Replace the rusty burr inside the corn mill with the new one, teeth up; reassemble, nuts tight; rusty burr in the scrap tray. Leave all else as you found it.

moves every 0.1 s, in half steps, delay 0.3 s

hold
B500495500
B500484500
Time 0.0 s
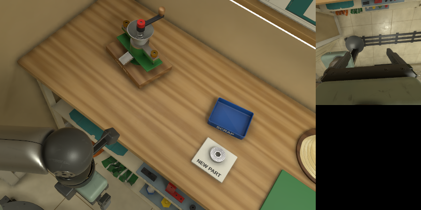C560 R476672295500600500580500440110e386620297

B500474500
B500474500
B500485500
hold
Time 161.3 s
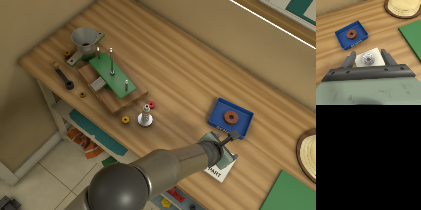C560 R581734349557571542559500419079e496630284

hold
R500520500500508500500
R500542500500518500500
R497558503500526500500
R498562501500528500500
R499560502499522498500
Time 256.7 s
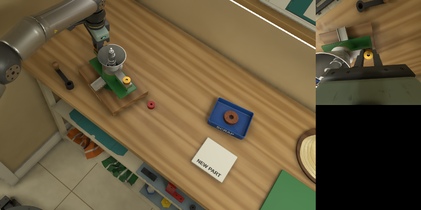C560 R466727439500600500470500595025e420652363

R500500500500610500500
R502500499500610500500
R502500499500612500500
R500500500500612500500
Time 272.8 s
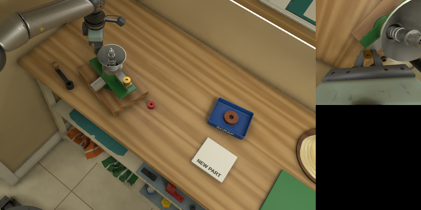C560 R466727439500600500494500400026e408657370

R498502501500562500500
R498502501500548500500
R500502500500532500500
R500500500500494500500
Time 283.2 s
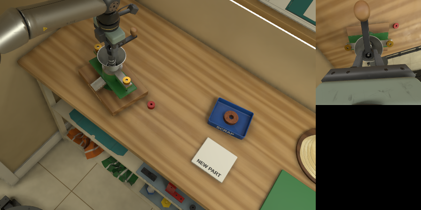C560 R480708421501600501562500422030e415641358

R502508499
R500514500
R500516500
R500514500
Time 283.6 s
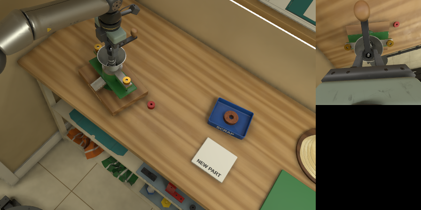C560 R480709421500600500562500422030e415642358

R500508500
hold
hold
hold
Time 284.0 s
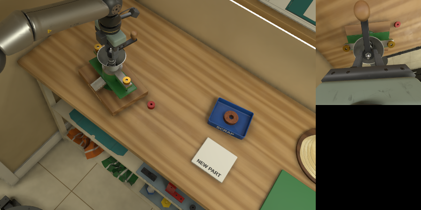C560 R480711421500600500562500422030e415642359

R500500500500500500520
hold
hold
hold
hold
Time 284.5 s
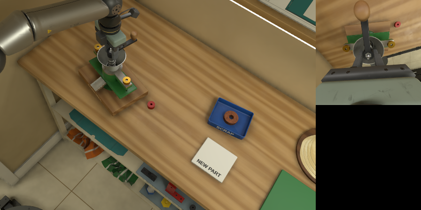C560 R480711421500600500562500422050e415642359

hold
R500476500
R502450499500498500500
R512436492500488500500
R527444484500474500500
R548472472500452500500
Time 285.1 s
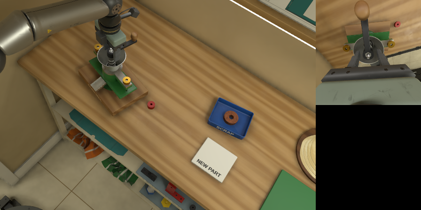C560 R480708421500600500562500422050e415641358

R564504461500432500497
R577528456500420500500
R581540455500416500500
R579548455500418500500
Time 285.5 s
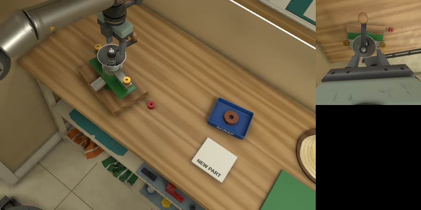C560 R488699417500600501581500442050e423642354

R575554456500422500500
R566564461500428500500
R557576467500438500500
R545586475499452498500
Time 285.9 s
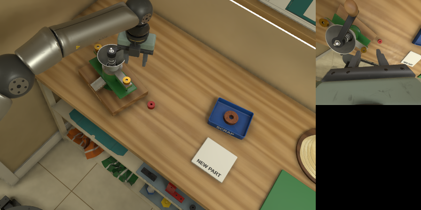C560 R507710405500600500600500507047e436651349

R533594483501466498500
R518598491502480499500e512538507
R507596496500492500500
R502576499
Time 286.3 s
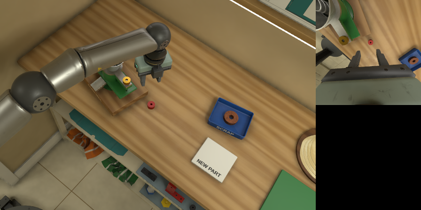C560 R517726400500600500591500542047e444660347

R500552500
R500528500
R501510502
R500502500
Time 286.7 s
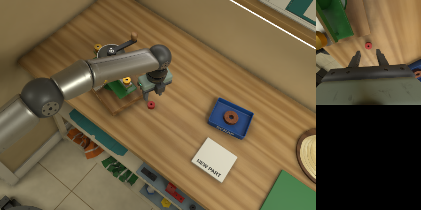C560 R518744399500600500588500547047e446667349

hold
hold
hold
R500518500
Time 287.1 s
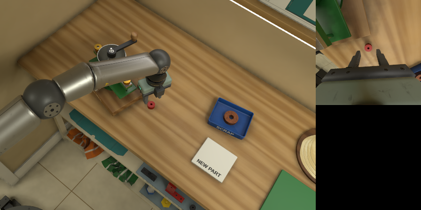C560 R519747399500600500588500547047e446668349

R500536500
R502546499
R502544499
R500538500
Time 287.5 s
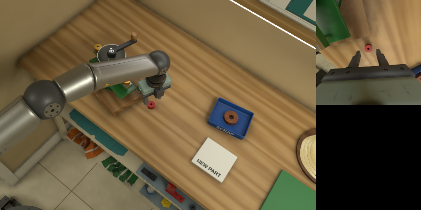C560 R519751399500600500588500547047e446670349

R500526500
R500512500
R500504500
hold
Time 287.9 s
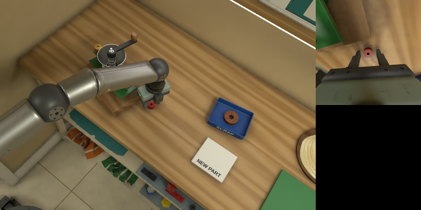C560 R519759399500600500588500547047e447674349

R500500500500500500460
R500500500500500500460
R500500500500500500460
R500500500500500500490
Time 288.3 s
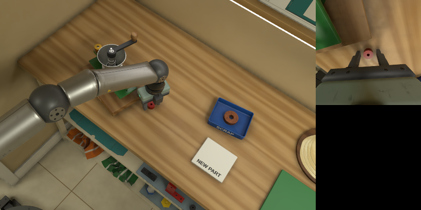C560 R519759399500600500588500547045e447675349

R500500500500500500490
R500500500500500500490
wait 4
R500478500
R500452500
R500426500
R498410501500498500500
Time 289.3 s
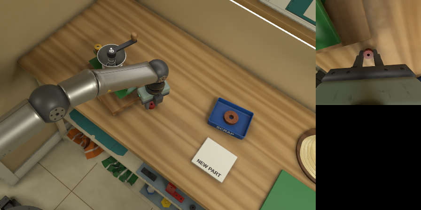C560 R519759399500600500588500547029e447674349

R491400505498490501500
R482400509498482501500
R471404516500470500500
R458410522500456500500
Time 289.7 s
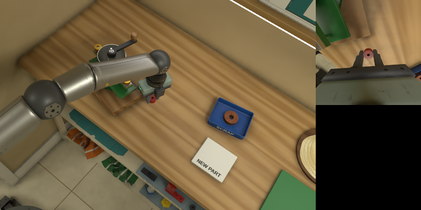C560 R518742399500600501587500549029e445664348

R447418532500444500500
R439428536500434500500
R430436540499428502500e458458507
R426440541498422501500e457460510
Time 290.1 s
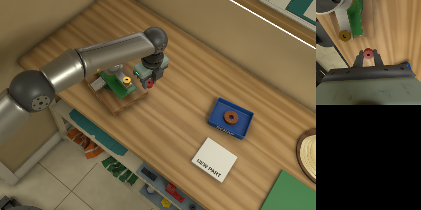C560 R511721403500600500571500571029e439652348

R423444544500420500500e458462507
R425446542500422500500
R434454539500428500500
R445462534501438502500
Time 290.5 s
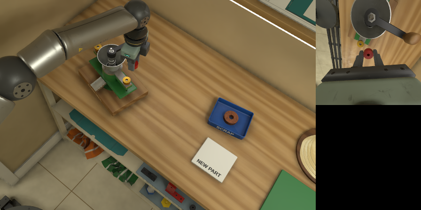C560 R496707412500600500521500598029e430643349

R462486521501460502500
R479508512500478500500
R491512505500490500500
R499506502
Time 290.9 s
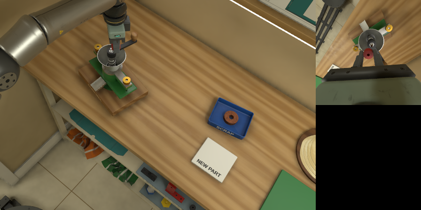C560 R481698420500600500469500595029e424639350

hold
hold
hold
R499508498500480500500
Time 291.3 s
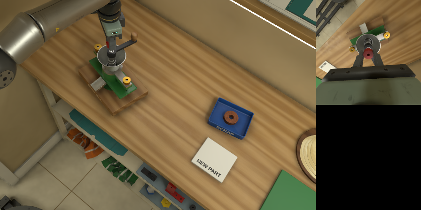C560 R480699421500600500465500594029e424639350

R499516498500460500500
R500518500500466500500
R500518500500480500500
R500520500500490500500
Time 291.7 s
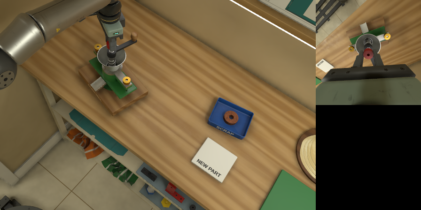C560 R480701421500600500451500587029e425639350

R500518500
R500512500
R500504500
hold
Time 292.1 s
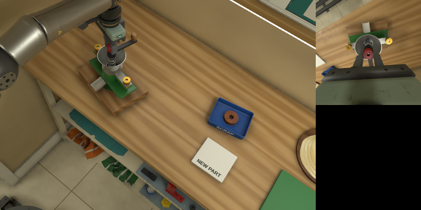C560 R480705421500600500443500582029e425639350

hold
R500504500500550500500
R500504500500598500500
R500504500500614500500
R500504500500616500500
R500504500500616500500e480502516
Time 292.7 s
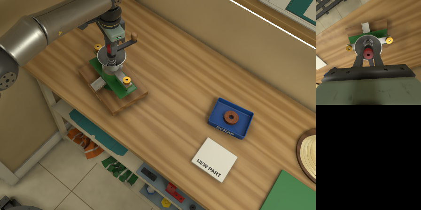C560 R480705421500600500466500594029e424639351

R500504500500616500500
R500504500500616500500
R500504500500616500500
R499504498500616500500
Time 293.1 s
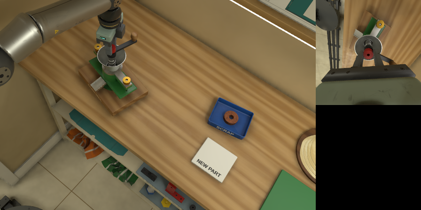C560 R480705421500600500549500587029e420640353

R499504498500616500500
R499504498500618500500
R499504498498618501500
R499504498498616501500
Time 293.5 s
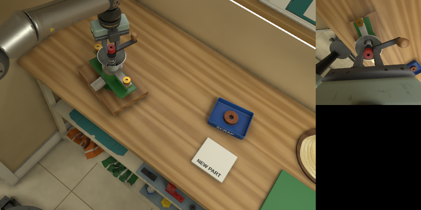C560 R480705421500600501598500519029e418640356

R499504498500616500500e482510517
R499504498500616500500
R499504498498616501500
R499504498500618500500
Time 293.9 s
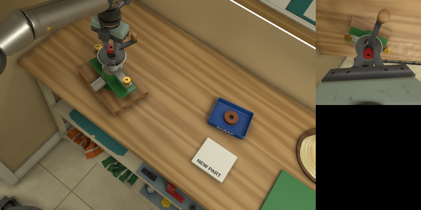C560 R480705421500600501577500437029e415642358

R499504498500618500500
R499504498501616502500
R500504500501616502500
R498502501500616500500
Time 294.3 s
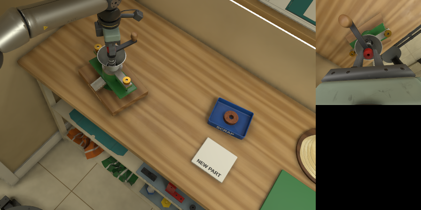C560 R480705421501600500490500401029e412644361

R498502501500616500500e488514516
R500500500500616500500
R500498500500616500500
R500496500500616500500
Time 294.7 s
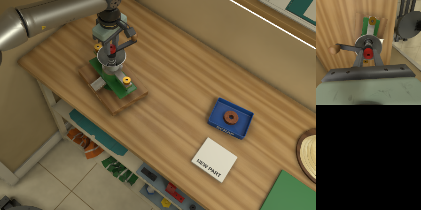C560 R480705421500600500424500435029e410646363

R500494500500608500500
R500494500500566500500
R500494500500522500500
hold
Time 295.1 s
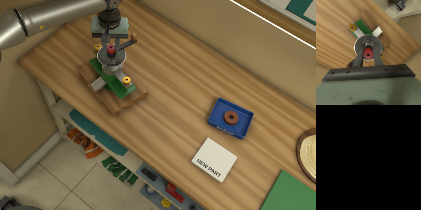C560 R480705421500600500401500517029e409648365

hold
R500496500500500500510
R500498500500492500509
R500502500500452500500
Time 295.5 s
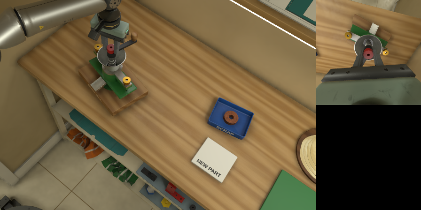C560 R480705421500600500406500535029e409649365

R500504500500410500500e502496499
R500502500501392502500
R498502501500388500500
R499500498500388500500
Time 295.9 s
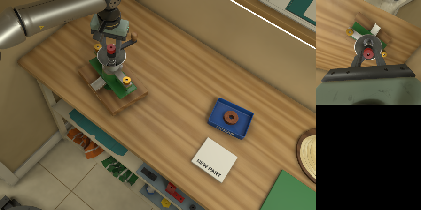C560 R480705421500600500401500490038e409648365

R499498498500388500500
R502500499500388500500
R501500502500388500500
R500500500500388500500e509494493
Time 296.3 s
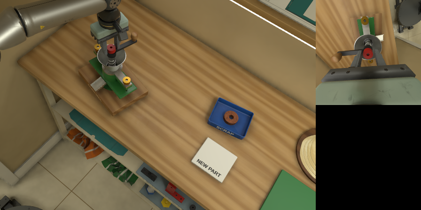C560 R480705421500600500442500418038e411645363

R500500500500388500500
R500500500500388500500
R500500500500386500500
R500500500500388500500
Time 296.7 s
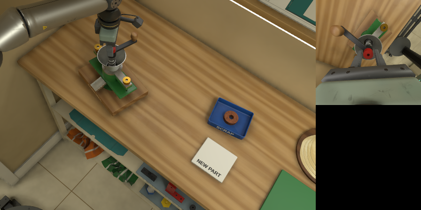C560 R480705421500600500513500401038e413643360

R500500500500388500500
R500500500500388500500
R500500500500388500500e508496492
R498500501500388500500
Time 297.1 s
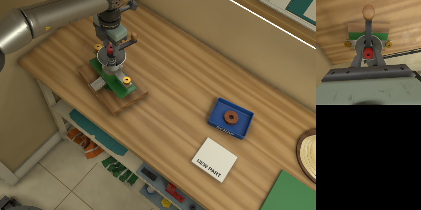C560 R480705421500600500589500455038e416641357

R498500501500388500500
R502500499500388500500
R500500500500388500500
R500500500500388500500
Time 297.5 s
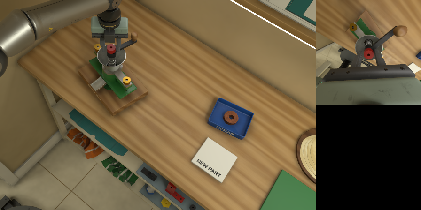C560 R480705421500600500593500538038e418640355

R500500500500396500462
R500500500500436500500
R500500500500478500500
hold
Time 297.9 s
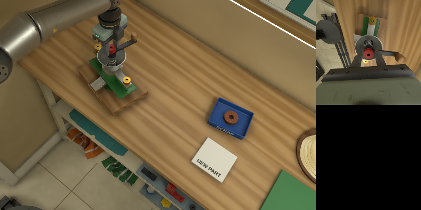C560 R480705421500600500544500590032e422640353

R500500500500508500500
R500500500500548500500e488500508
R500500500500590500500
R500500500500608500500
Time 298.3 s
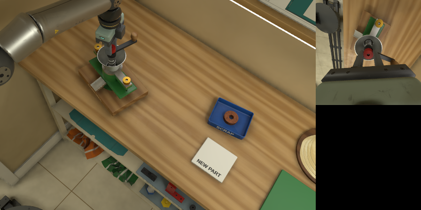C560 R480705421500600500537500593028e422639352

R500500500500612500500
R500500500499614498500
R500500500499612498500
R499500498500612500500
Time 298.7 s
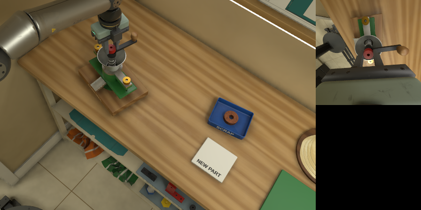C560 R480705421500600500591500542028e419640355

R499500498500612500500e483508515
R499500498500612500500
R499500498500612500500
R499500498500612500500
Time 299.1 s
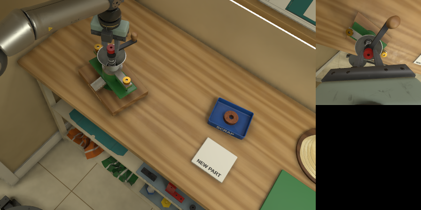C560 R480705421500600500586500449028e416641357

R499500498500612500500
R499500498500614500500
R500500500500614500500
R500500500498612501500
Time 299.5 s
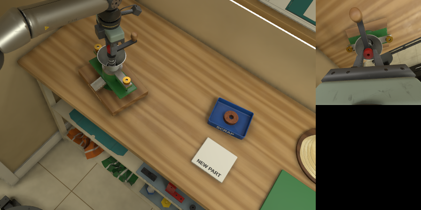C560 R480706421500600500518500402028e413643360

R500500500500612500500e488514516
R500500500500612500500
R500500500500612500500
R500500500500612500500
